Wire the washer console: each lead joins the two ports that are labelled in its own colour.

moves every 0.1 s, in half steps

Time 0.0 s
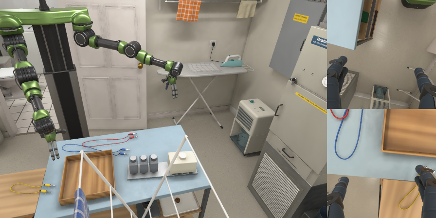C534 R348725476500600500543500410126t500425646i512574647m488574647e310632524 L520700615500600500457500590126t500575645i512426647m488426647e447620622

R495496505 L491496502
B503502498
B511508492
B521517484
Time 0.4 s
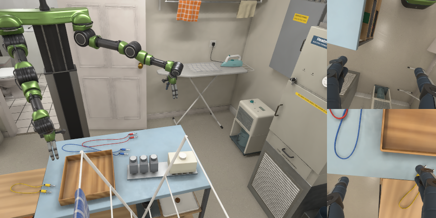C534 R348724475500600500542500409126t500425646i512574647m488574647e311632524 L522699611500600500458500591126t500575645i512426647m488426647e449620620

B532526477
B540532472
B546535468
B548536466
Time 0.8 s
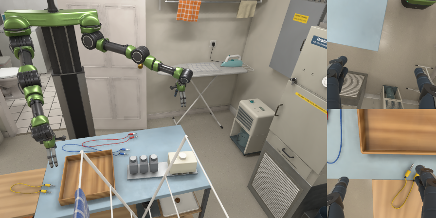C534 R354725461499600501535501406126t500425646i512574647m488574647e319634515 L538701582499600500465500594126t500575645i512426647m488426647e464621600

R493498503 B547536466
B543533469
B536528474
B527521480
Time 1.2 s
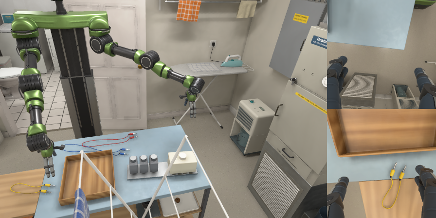C534 R358725447499600501527501404126t500425646i512574647m488574647e328632502 L552701552499600501473499596126t500575645i512426647m488426647e480619575

B516513487
hold
hold
hold
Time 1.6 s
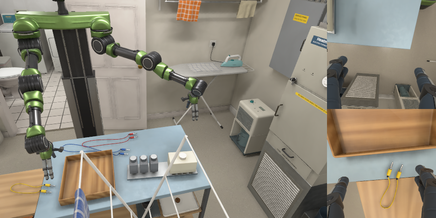C534 R357725445500600501525501403126t500425646i512574647m488574647e329631499 L553700548500600500475500597126t500575645i512426647m488426647e483619569

hold
hold
hold
hold
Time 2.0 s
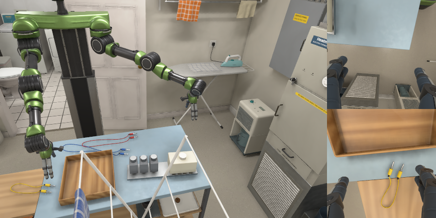C534 R357725445499600501525501403126t500425646i512574647m488574647e329633500 L553701548500600500475499597126t500575645i512426647m488426647e483621569

hold
hold
hold
hold
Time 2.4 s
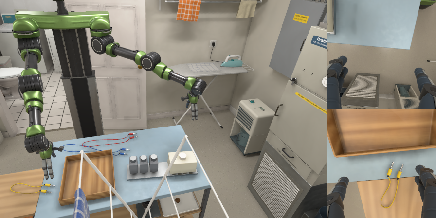C534 R357725445500600500525501403126t500425646i512574647m488574647e329632500 L553700548500600500475500597126t500575645i512426647m488426647e483620569

hold
hold
R508504479487498493500t500506500i500494500m500494500 L516502491494506491500t500494500i500506500m500506500
R521512455474496487500t500512500i500488500m500488500e495546513 L537506478485510481500t500488500i500512500m500512500
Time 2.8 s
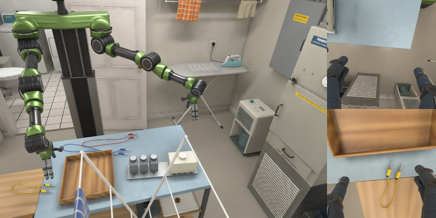C534 R358726443501600498526498403125t500428646i512570647m488570647e329632500 L554701547502600499476501597126t500572646i512429647m488429647e483621569

R533516433463490479500e492566519 L551512467479518474500t500488500i500512500m500512500e491560504
R538516428458484474500t500511499i500490499m500490499e492576521 L550514461475522473500t500489500i500511500m500511500e489562506
R540508428457476471500t500511500i500489500m500489500e490572522 L543516457474524475500t500489500i500511500m500511500e487568506
R541500436456468473500t500511500i500489500m500489500e489570526 L532514459475524479500t500489500i500511500m500511500e482574509
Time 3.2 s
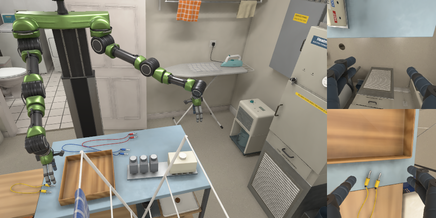C534 R365728431516596477532473409096t500443646i512556647m488556647e328643503 L564703540514598485488517598097t500558646i512444647m488444647e481630570

R536498452460458476500t500512500i500488500m500488500e486578532 L515516466477524483500t500489500i500511500m500511500e479582512
R526498470463452479500t500511500i500489500m500489500 L497516471478526490500t500489500i500511500m500511500
R514498490469444482500t500511500i500489500m500489500 L482520478480528496500t500489500i500511500m500511500
R504498503472440485500t500512500i500488500m500488500 L469522480481530503500t500489500i500511500m500511500
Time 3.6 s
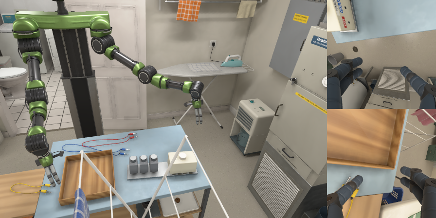C534 R370728425534588466550452428070t500456646i512543647m488543647e325657509 L564707534516595471504528596071t500545646i512457647m488457647e477645572

R491498513476434489500t500512500i500488500m500488500 L458524484484534507500t500489500i500512500m500512500
R484500519479430494500t500512500i500488500m500488500 L452526485484536509500t500489500i500512500m500512500
R480500521482426499500t500512500i500488500m500488500 L450526486484540507500t500488500i500512500m500512500
R478500520487422504500t500512500i500488500m500488500 L448522486483542503500t500488500i500512500m500512500
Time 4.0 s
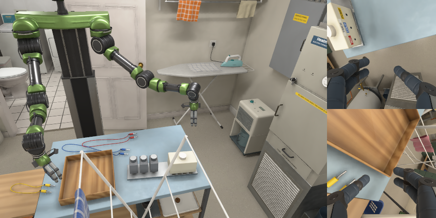C534 R369728428550583473571444458042t500470646i512530647m488530647e321667515 L557711531505592461521537590044t500531646i512470647m488470647e473655575

R476500520491420506500t500504499i500497499m500497499 L445516490482544497500t500496499i500503499m500503499
R474502519492416509500t500516495i500488497m500488497 L440510493481546492500t500484495i500513497m500513497
R472504517490414510500t500502500i500498500m500498500 L438502496479548484500t500496499i500503499m500503499
R471506515488414510500t500515495i500488497m500488497 L437494498477548479500t500485495i500512497m500512497
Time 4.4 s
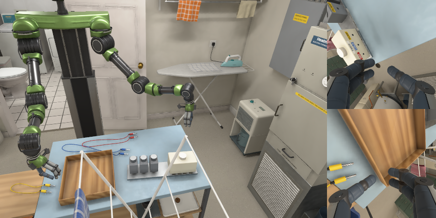C534 R365729431554584493584446498024t500480644i512521646m488521646e319668515 L548713529498587451545544577024t500520644i512479645m488479645e465668580

R469508510484414511500t500497502i500500501m500500501 L432486503479550474500t500502502i500500501m500500501
R469510510481414513500t500507498i500494499m500494499 L429480507481550470500t500492498i500506499m500506499
R474510509479414516500t500493503i500503502m500503502 L422476512484548468500t500506503i500497502m500497502
R475510512474416517500 L420472515484546466500
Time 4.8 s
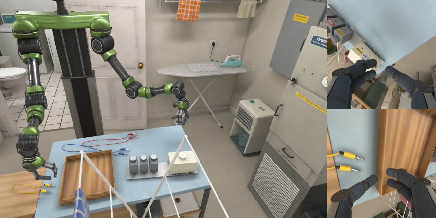C534 R361731432547588509578454543019t500482644i512518646m488518646e318669516 L537710530497582443571542557018t500517644i512482646m488482646e453682586

R480510510474418521500t500494502 L417466519486544465500
R479514512471422523500 L414462522489544463500
R480514510473428525500 L414458524491540464500
R477516512475432526500 L416458527493538464500
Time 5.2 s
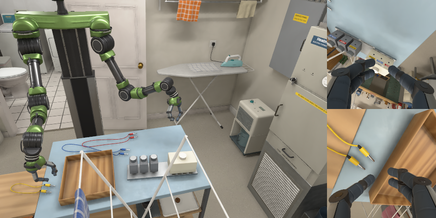C534 R358733434532594512559470575025t500478645i512520647m488520647e318674521 L525705533499579439587530538025t500522645i512480646m488480646e439692593

R478516510477438526500 L417456527494534466500
R476518510477444526500 L422456526496530469500
R478516508479450526500 L428458525497526471500
R480514508481456525500 L434460524497522473500
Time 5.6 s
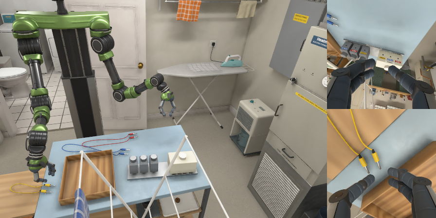C534 R354736435515599508535488593025t500478645i512520647m488520647e317679527 L513698537503578437597514521025t500522645i512480646m488480646e427698599

R480512508484464521500 L443466522498520477500
R480512506486472518500 L452470517497516481500
R483512505489480514500 L465476514499512485500
R487510502494486509500 L476484510
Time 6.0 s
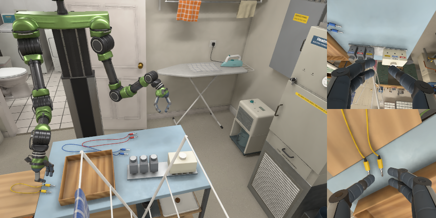C534 R351738436502600501517499599025t500478645i512520647m488520647e316683531 L504693540506577436599501511025t500522645i512480646m488480646e419700602

R492508500497492506500 L487490506499504496500
hold
L495498503
hold
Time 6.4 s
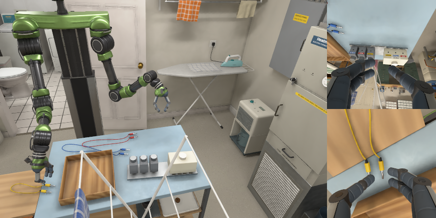C534 R350739435500600500514500599025t500478645i512520647m488520647e316684532 L504693540506576436599500510025t500522645i512480646m488480646e418700603

hold
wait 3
R497498504 L496496501
R495496503
hold
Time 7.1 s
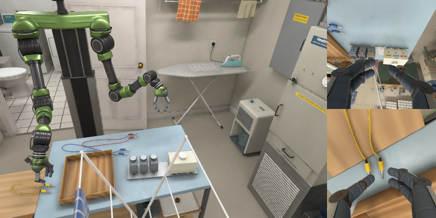C534 R350739436500600500514500599025t500478645i512520647m488520647e316684532 L503692540506576436599500510025t500522645i512480646m488480646e418700603

L497496504
hold
R498500502
hold
R498502502
R498506502
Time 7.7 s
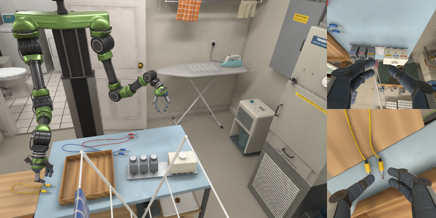C534 R350739436500600500514500599025t500478645i512520647m488520647e316684532 L503692540506576436599500510025t500522645i512480646m488480646e418700603

R495518503
R493532503498498500500
R493544503
R493550503498496500500
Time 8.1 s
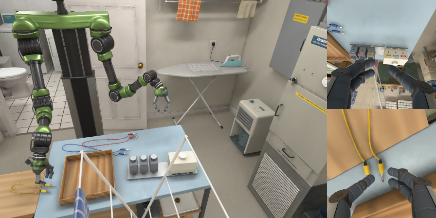C534 R349743436500600500514500599025t500478645i512520647m488520647e316684532 L503692540506576436599500510025t500522645i512480646m488480646e418700603

R493550503
R493544503
R495534503
R495524503
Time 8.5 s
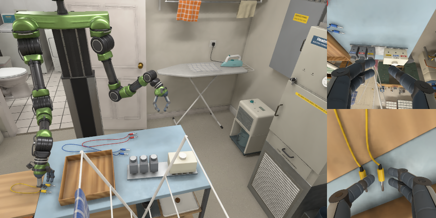C534 R349751436500600499513501599025t500478645i512520647m488520647e315684532 L503692540506576436599500510025t500522645i512480646m488480646e418700603

R498518502
R498512502
hold
hold
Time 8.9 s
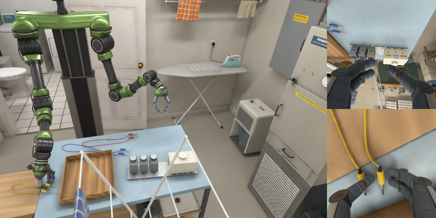C534 R349753436500600499513501599025t500478645i512520646m488520646e316684532 L503692541506576436599500510025t500522645i512480646m488480646e418700603

Ri500501500m500501500
hold
Rt500504500i500496500m500496500
hold
Rt500504500
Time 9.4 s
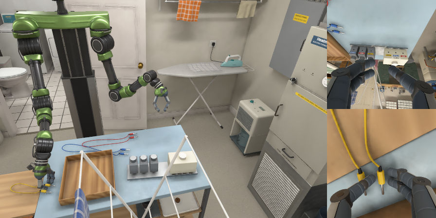C534 R349753436500600499513501599021t500481645i512518646m488518646e316684532 L503692541506576436599500510025t500522645i512480646m488480646e418700603

Rt500505500i500496500m500496500
Ri500496500m500496500
Rt500504500i500496500m500496500
Rt500505500i500496500m500496500
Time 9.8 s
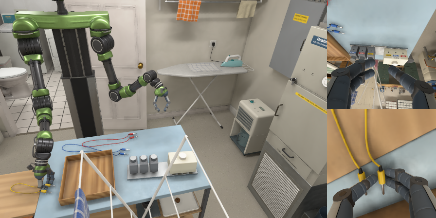C534 R349753436500600499513501599013t500484645i512514646m488514646e316684532 L503692541506576436599500510025t500522645i512480646m488480646e418700603

Ri500496500m500496500
Rt500505500i500496500m500496500
Rt500503498i500498499m500498499
Rt500511495i500493497m500493497
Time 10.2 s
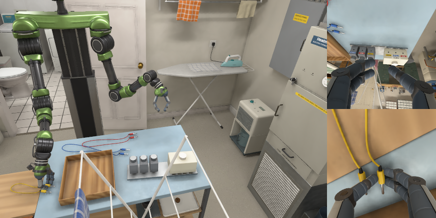C534 R349753436500600498513502599010t500485646i512513646m488513646e316684532 L503692541506576436599500510025t500522645i512480646m488480646e418700603

Rt500518491i500488494m500487494
Rt500520491i500486494m500486494
Rt500518491
hold
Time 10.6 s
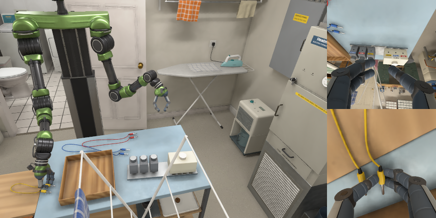C534 R349753436500600499513501599007t500488644i512512646m488512646e316684532 L503692541506576436599500510025t500522645i512480646m488480646e418700603

Rm500486494
Rt500517492
hold
R497500504
R497496504
R497484504
R497468504
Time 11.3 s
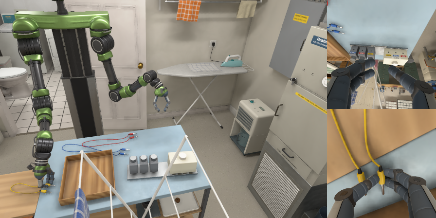C534 R349752436500600499513501599007t500488644i512512646m488512646e316684532 L503692540506576436599500510025t500522645i512480646m488480646e418700603

R498454502
R498448502
R498452502
R498462502
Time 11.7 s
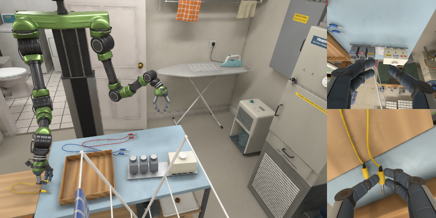C534 R349745436500600499513501599007t500488644i512512646m488512646e315685533 L503692541506576436599500510025t500522645i512480646m488480646e418700603

R498476502
R498486502
hold
hold
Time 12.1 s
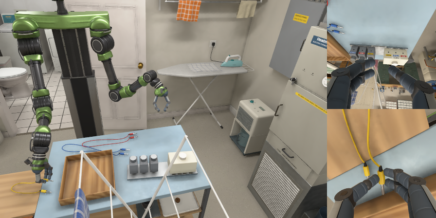C534 R349742436500600499513501599007t500488644i512512646m488512646e315685533 L503692540506576436599500510025t500522645i512480646m488480646e418700603

hold
hold
R498486500
R498470498
R499440494
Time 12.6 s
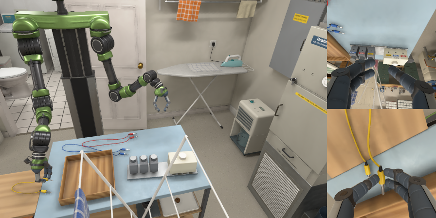C534 R349740436500600499512501599007t500488644i512512646m488512646e315685533 L503692540506576436599500510025t500522645i512480646m488480646e418700603

R498412491
R498382487
R499362485
R499350482
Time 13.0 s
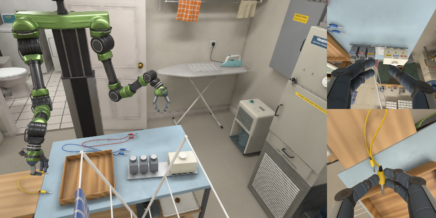C534 R349722433500600499513501599007t500488644i512512646m488512646e316683530 L503692540506576436599500510025t500522645i512480646m488480646e418700603

R499346482
R499346482t500516493i500485494m500485494
R501346484
R501344486
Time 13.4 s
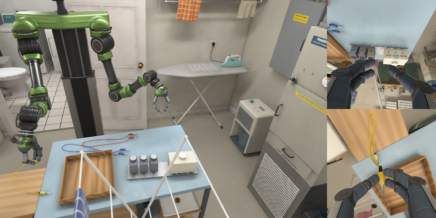C534 R349697430500600499513501599007t500487644i512512646m488512646e319676523 L503692540506576436599500510025t500522645i512480646m488480646e418700603

R501344486
R500344490
R500344492
R499344494
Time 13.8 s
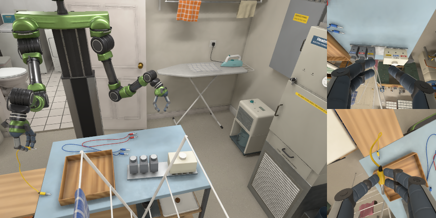C534 R350672428500600499513501599007t500487644i512512646m488512646e322665514 L503692540506576436599500510025t500522645i512480646m488480646e418700603

R499342496
R498344498
R498344498
R500344498
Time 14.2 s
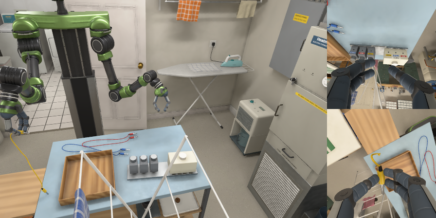C534 R350647427500600499513501599007t500487644i512512646m488512646e326651506 L503692540506576436599500510025t500522645i512480646m488480646e418700603

R500344498
R500342498
R498346498
R498356498
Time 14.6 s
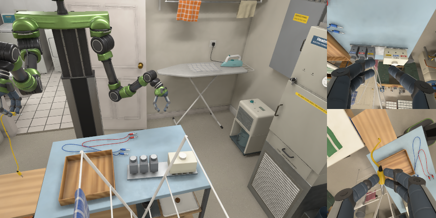C534 R351623426500600499513501599007t500487644i512512646m488512646e329632500 L503692540506576436599500510025t500522645i512480646m488480646e418700603

R498372500
R498400500
R498430502
R498462502
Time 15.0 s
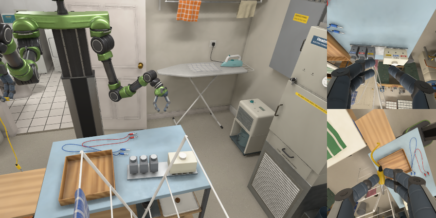C534 R351607426500600499513501599007t500487644i512512646m488512646e330616497 L503692541506576436599500510025t500522645i512480646m488480646e418700603

hold
hold
hold
R495498503
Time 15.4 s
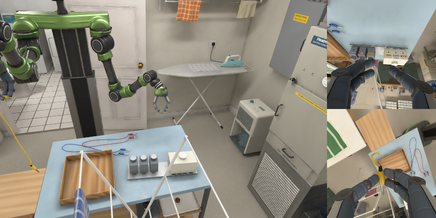C534 R351606426500600499513501599007t500487644i512512646m488512646e330614497 L503692540506576436599500510025t500522645i512480646m488480646e418700603

hold
hold
hold
R495498503
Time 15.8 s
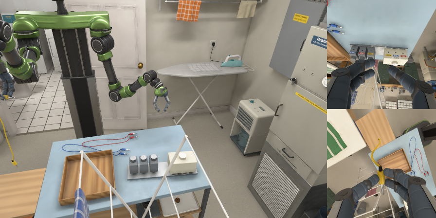C534 R351606426500600499513501599007t500487644i512512646m488512646e330614497 L503692540506576436599500510025t500522645i512480646m488480646e418700603

hold
hold
hold
hold
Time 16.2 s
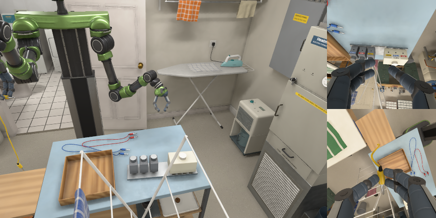C534 R351606426500600499513501599007t500487644i512512646m488512646e330614497 L503692540506576436599500510025t500522645i512480646m488480646e418700603

hold
hold
hold
hold
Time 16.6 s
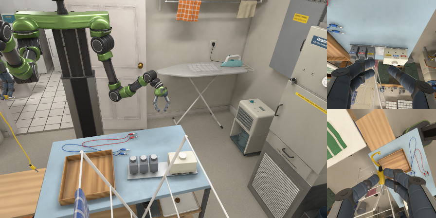C534 R351606426500600499513501599007t500487644i512512646m488512646e330614497 L503692540506576436599500510025t500522645i512480646m488480646e418700603

Rt500516493i500485492m500485493
hold
hold
hold
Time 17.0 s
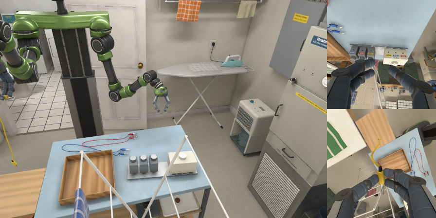C534 R351606426500600499513501599007t500487644i512511645m488512646e330614497 L503692540506576436599500510025t500522645i512480646m488480646e418700603

hold
hold
hold
hold
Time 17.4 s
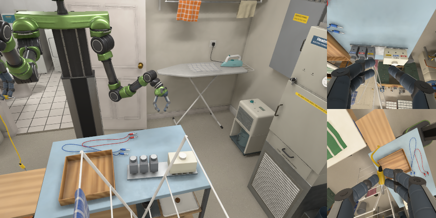C534 R351606426500600499513501599007t500487644i512511645m488512646e330614497 L503692540506576436599500510025t500522645i512480646m488480646e418700603

hold
hold
hold
hold
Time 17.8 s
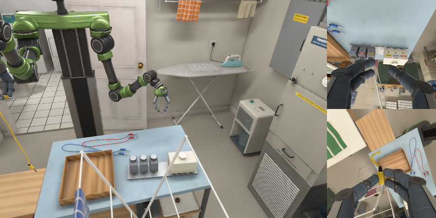C534 R351606426500600499513501599007t500487644i512511645m488512646e330614497 L503692540506576436599500510025t500522645i512480646m488480646e418700603

hold
hold
hold
hold
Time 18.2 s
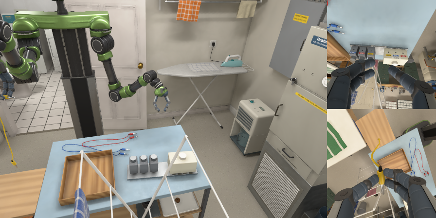C534 R351606426500600499513501599007t500487644i512511645m488512646e330614497 L503692540506576436599500510025t500522645i512480646m488480646e418700603

B500501500
B500506500
B500514500
B500523500
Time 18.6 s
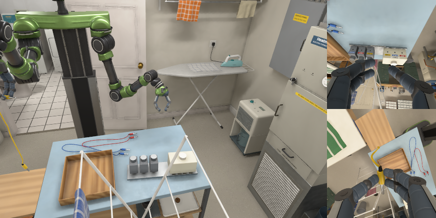C534 R351606426500600499513501599007t500487644i512511645m488512646e332614497 L504692541507576436599500510025t500522645i512480646m488480646e420700604

L506502503500500500500 B500531500
B501538500
B501544500
B501550500
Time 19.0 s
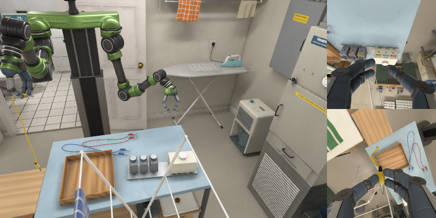C534 R369606431500600499513501599007t500487644i512511645m488512646e346614501 L522692545507576436599500510025t500522645i512480646m488480646e435700607

B500555500
B501560500
R499498506 B501563500
B501566500
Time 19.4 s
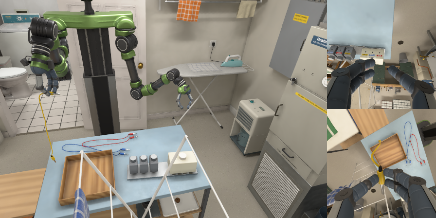C534 R393606437500600499513501599007t500487644i512511645m488512646e369614507 L546692551507576436599500510025t500522645i512480646m488480646e458700613

B500567500
B501568500
B501567500
B501566500
